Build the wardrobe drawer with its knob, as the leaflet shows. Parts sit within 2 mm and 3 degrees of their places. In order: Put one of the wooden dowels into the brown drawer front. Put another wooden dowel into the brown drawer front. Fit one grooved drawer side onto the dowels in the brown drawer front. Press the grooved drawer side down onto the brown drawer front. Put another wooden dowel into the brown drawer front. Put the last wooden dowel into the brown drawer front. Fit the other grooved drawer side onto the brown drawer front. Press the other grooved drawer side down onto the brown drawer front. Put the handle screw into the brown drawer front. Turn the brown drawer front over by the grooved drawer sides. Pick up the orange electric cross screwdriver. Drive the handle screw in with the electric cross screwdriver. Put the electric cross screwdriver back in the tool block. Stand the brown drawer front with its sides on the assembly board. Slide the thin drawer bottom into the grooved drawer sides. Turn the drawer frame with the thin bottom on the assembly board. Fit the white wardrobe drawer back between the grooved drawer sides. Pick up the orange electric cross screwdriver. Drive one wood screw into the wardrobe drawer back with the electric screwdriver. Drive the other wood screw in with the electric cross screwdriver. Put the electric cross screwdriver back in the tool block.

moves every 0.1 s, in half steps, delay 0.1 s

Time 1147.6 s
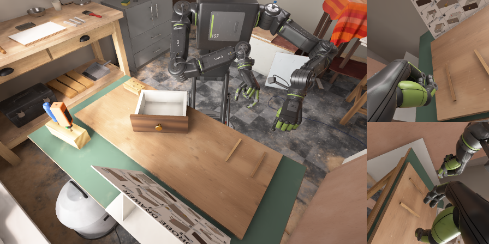C548 R570648421464584460568495427055t515512624i524583626m506582625r490540566l479539560e499632457 L600655383495599486540515590000t535435602i521458564m505460564r490463559l478462554e665613467

R400496493498508508500 L522480516494498502500
R396496491498510508500 L522480516494498502500
R396496491498510508500e420492519 L524480516494498502500
R396496491498508508500e418486523 L524480516
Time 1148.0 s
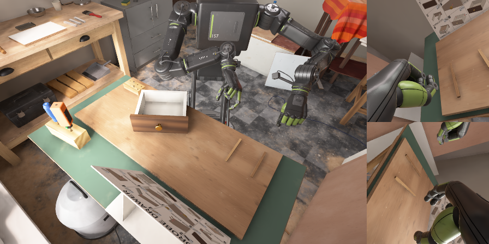C548 R548647418457581461563497423061t515509624i524585626m506585625r490540566l479539560e483632460 L605651386494598481539520590000t535435602i521458564m505460564r490463559l478462554e670613472

R396494491498508508500e422482527 L522480518496498502500
R396496491498510508500 L522478518494498502500
R396496491498510508500 L524480516494498502500
R396496491498510508500 L524480516494498502500
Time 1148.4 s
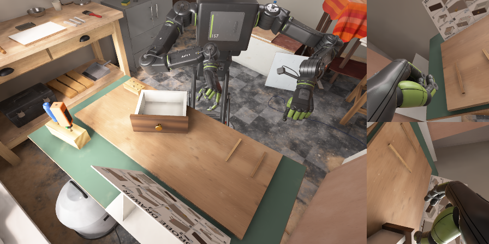C548 R525647416450578463558499419061t515509624i524585626m506585625r490540566l479539560e465629466 L611647389492597477537524590000t535435602i521458564m505460564r490463559l478462554e675611478

R396496491498510510500 L522480516494498502500
R396496491498510510500 L524480516496498502500
R396496489496512510500 L524480516496500504500
R396494489496514512500 L524480516494500504500
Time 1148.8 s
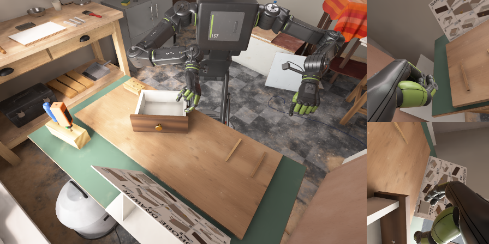C548 R502646413441574466552502415061t515509624i524585626m506585625r490540566l479539560e450625477 L616643392491596473535528589000t535435602i521458564m505460564r490463559l478462554e679609484

R396496491496514512500e451472545 L524480516494498502500
R396496489496512512500 L524480516496498502500
R398494489496512510500 L524480518496498502500
R398496489496512510500 L524480516494498502500
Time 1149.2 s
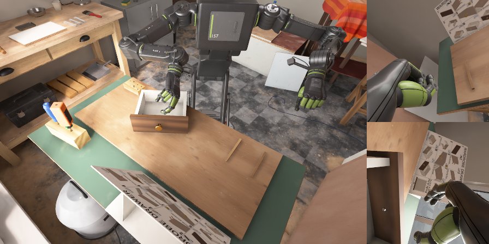C548 R479645411432567470543503410062t515509624i524585626m506585625r490540566l479539560e439620487 L622639395489595469534532588000t535435602i521458564m505460564r490463559l478462554e683607490

R396496489496512512500 L524480516494498502500
R396494491498512512500 L524482516494498502500
R398494491496512512500 L524480516494498502500
R398496489496512512500 L524480516496498502500
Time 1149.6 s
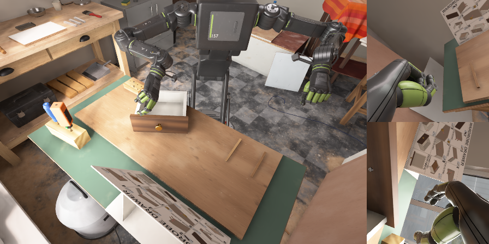C548 R456644408424560475534504406062t515509624i524585626m506585625r490540566l479539560e432615497 L627635398488593465532537587000t535435602i521458564m505460564r490463559l478462554e686604497

R398496489496514510500 L524480516496498502500
R398494489496514512500 L524480516494498502500
R398494489496512514500e492486514 L526480516494498502500
R398496489496514514500e494488510 L526482516494498502500
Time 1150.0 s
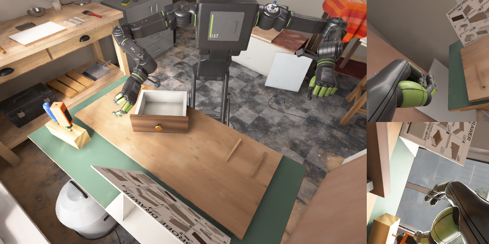C548 R433643405417553482524504403062t515509624i524585626m506585625r490540566l479539560e429613502 L632630401488591461530541586000t535435602i521458564m505460564r490463559l478462554e689601503

R398494487494518516500 L524482518494498504500
R400494485494518518500 L524480518
R406496487494518518500 L526480516496498502500
R410496489494518516500 L526480514494498502500
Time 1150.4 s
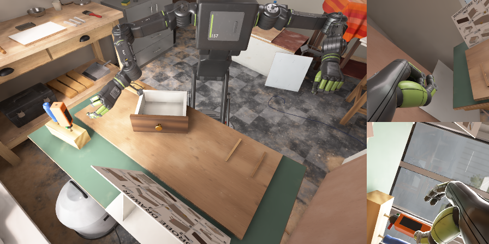C548 R410642402409541492510502401062t515509624i524585626m506585625r490540566l479539560e429612502 L638627404486589457528545585000t535435602i521458564m505460564r490463559l478462554e690598510

R424502491496512512500 L524482516494498502500
R440506495498506508500 L522482514494500502500
R462508500498502504500 L516486512496500502500
R478506502 L510490508
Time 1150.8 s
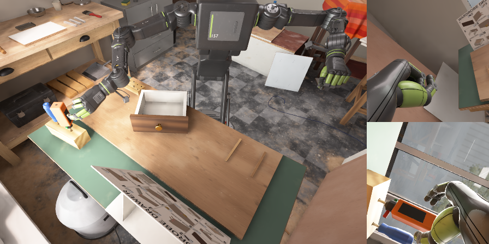C548 R394643400406534499501500400062t515509624i524585626m506585625r490540566l479539560e431614500 L643623407486587453526549583000t535435602i521458564m505460564r490463559l478462554e691595517

R490502502 L506494506
hold
hold
hold
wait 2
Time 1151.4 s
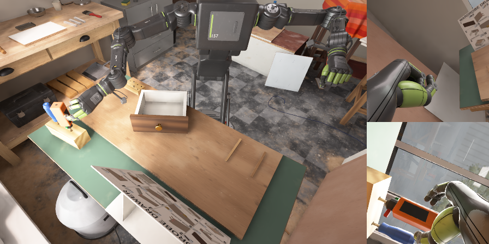C548 R392644400406534499501500400062t515509624i524585626m506585625r490540566l479539560e431614500 L644622408485587453526549583000t535435602i521458564m505460564r490463559l478462554e691594519

R502498500 L500500502
hold
hold
L502498502
hold
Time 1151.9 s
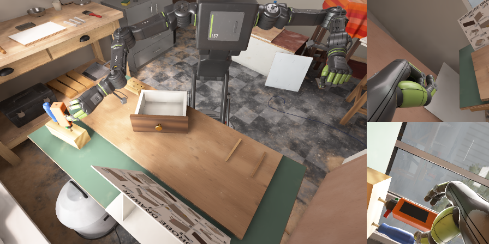C548 R392644400406534499501500400062t515509624i524585626m506585625r490540566l479539560e431614500 L644622408485587453526549583000t535435602i521458564m505460564r490463559l478462554e691594519

hold
R496500502
R488502500498500500500
R478508498
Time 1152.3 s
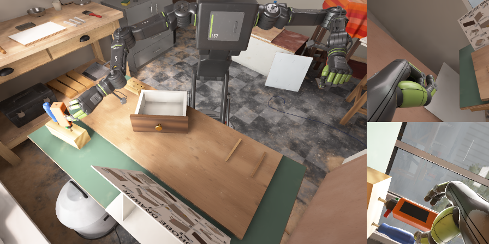C548 R391644400406534499501500400062t515509624i524585626m506585625r490540566l479539560e431614500 L644622408485587453526549583000t535435602i521458564m505460564r490463559l478462554e691594519

R470510496498498500500
R466512496
R468510498498498500500
R474508500
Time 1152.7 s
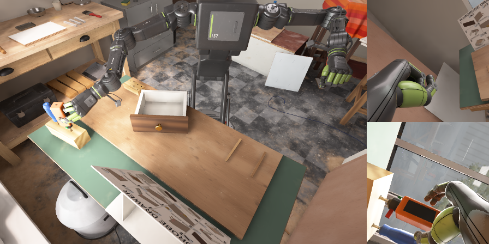C548 R384647398406534498502498400062t515509624i524585626m506585625r490540566l479539560e432615499 L644622408485587453526549583000t535435602i521458564m505460564r490463559l478462554e691594519

R478506500
R484504500
R490500502498500502500
hold
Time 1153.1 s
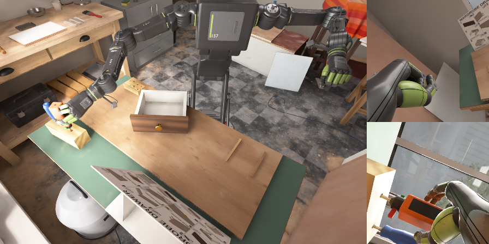C548 R380649397406534497503498400062t515509624i524585626m506585625r490540566l479539560e432616498 L644622408485587453526549583000t535435602i521458564m505460564r490463559l478462554e691594519

R496498504
hold
hold
Rt500507500i500496500m500495500
hold
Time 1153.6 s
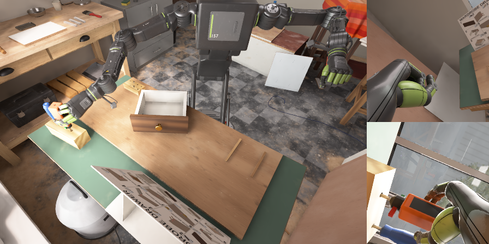C548 R380649397406533497503497400062t515509624i524585626m506585625r490540566l479539560e432616498 L644622408485587453526549583000t535435602i521458564m505460564r490463559l478462554e691594519

Ri500496500m500495500
Rt500504500i500496500m500495500
Rt500503500i500495500m500495500
Rt500503500i500495500m500495500
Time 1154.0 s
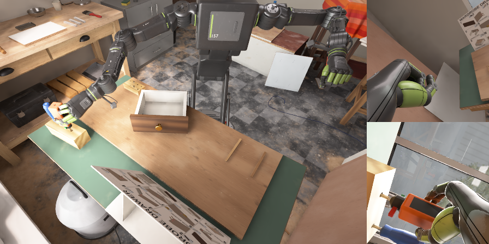C548 R380649397406533497503497400048t515516624i524580626m506578625r490540566l479539560e432616498 L644622407485587453526549583000t535435602i521458564m505460564r490463559l478462554e691594519

Rt500503500i500494500m500495500
Rt500503500i500494500m500495500
Rt500504500i500499500m501500500
Rt500499500i500498499m500499499
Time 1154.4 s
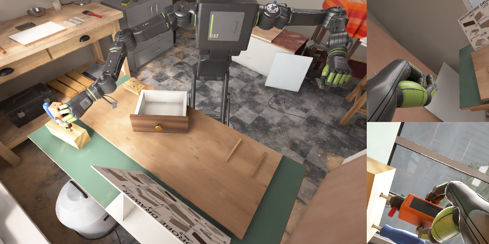C548 R380649397406533497503497400041t515519624i524575626m506574626r490540566l479539560e432616498 L644622407485587453526549583000t535435602i521458564m505460564r490463559l478462554e691594519

Rt501516497i499490498m500491497r500500499l500500499
Rt503533489i498480495m499482494r500500497l501500497
Rt505545481i497474492m499477491
Rr500500497l501501497
R498498504500500498500t505545480i497475492m499477491r500500497l501500497
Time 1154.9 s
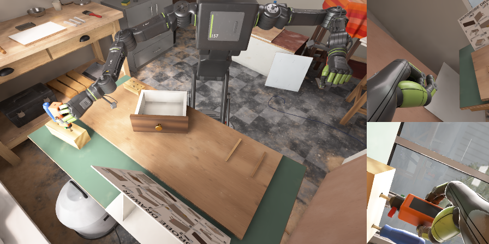C548 R380649397406533497503497400036t515521624i524573625m506572625r490540564l479539557e432616498 L644622407485587453526549583000t535435602i521458564m505460564r490463559l478462554e691594519

R498494504
R498488504r500500497l500500498
R498478504
R498468504r500500497l500500498
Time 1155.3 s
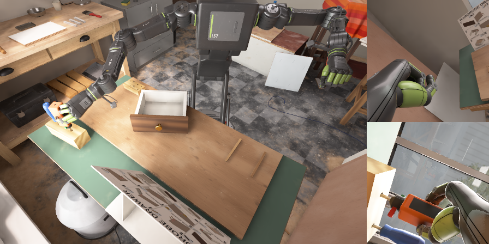C548 R380648398406533497503498400036t515521624i523572625m506572625r490541562l479539555e432616498 L644622407485587453526549583000t535435602i521458564m505460564r490463559l478462554e691594519

R500458502
R504450502r500501497l500501498e494478502
R504444502
R502442502
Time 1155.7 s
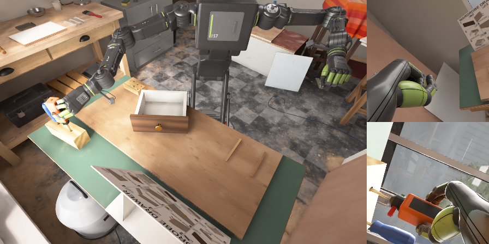C548 R379639398406534497503498400036t516521624i523573625m506572625r490541558l479540552e430612499 L644622407485587453526549583000t535435602i521458564m505460564r490463559l478462554e691594519

R504444502t503545480r500501498l500501499
R502446502
R502458502
R502472502
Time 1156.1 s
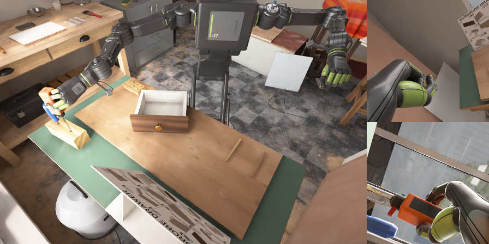C548 R379630398406534497503498400036t516521624i523573625m506572625r490542557l478541551e430609499 L644622408485587453526549583000t535435602i521458564m505460564r490463559l478462554e691594519

R502484502
hold
hold
R502484502
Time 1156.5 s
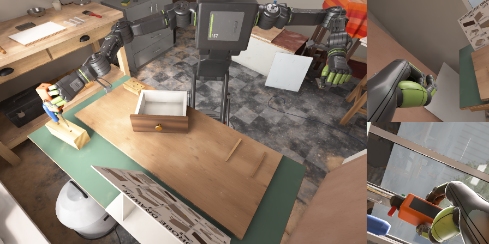C548 R380626398406534496503498400036t516521624i523573625m506572625r490542556l478541551e430608499 L644622407485587453526549583000t535435602i521458564m505460564r490463559l478462554e691594519

R502470502
R502454504
R502444504
R502450502
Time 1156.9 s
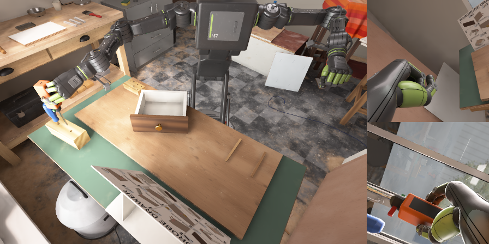C548 R380621398406534496503498400036t516521624i523573625m506572625r490542556l478541551e429607499 L644622407485587453526549583000t535435602i521458564m505460564r490463559l478462554e691594519

R502464502
R502480502
Rt502545480m500479492r499501499l500501500
hold
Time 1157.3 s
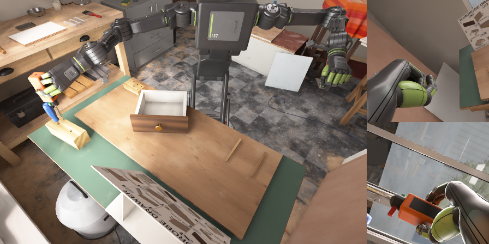C548 R379614398406534496503498400036t516521624i523573625m506572625r490542556l478541551e429605499 L644622407485587453526549583000t535435602i521458564m505460564r490463559l478462554e691594519

hold
R512496496496496500500
R524496488492492498500
R538496478486486496500
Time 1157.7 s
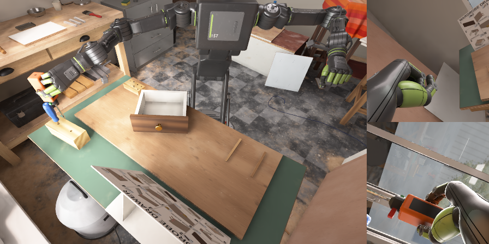C548 R380614397406534495504497400036t514521624i523572625m507572625r490543556l478542551e429605499 L644622407485587453526549583000t535435602i521458564m505460564r490463559l478462554e691594519

R550494469482480494500
R558494463480476494500
R560496461478474494500
R560498461478472494500e500504502
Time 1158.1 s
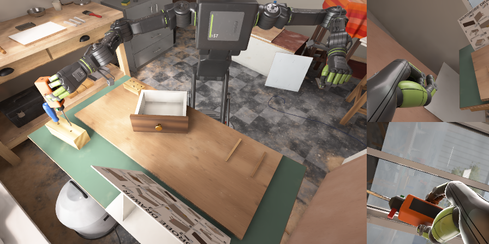C548 R390614390409536478517484403036t514521624i523572625m507572625r490543556l478542551e429607500 L644622408485587453526549583000t535435602i521458564m505460564r490463559l478462554e691594519

R560496463478474494500e502508498
R558488469478474492500
R558484475476474492500t505545479i498477493m498478491
R554472485476474494500
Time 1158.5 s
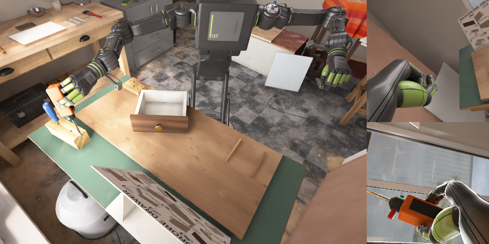C548 R404613380418535454535467412036t513521624i523572625m507572625r490543556l478542551e430609500 L644622407485587453526549583000t535435602i521458564m505460564r490463559l478462554e691594519

R550466495476476494500
R548458501476476494500
R548458503476476492500
R548454505476476492500
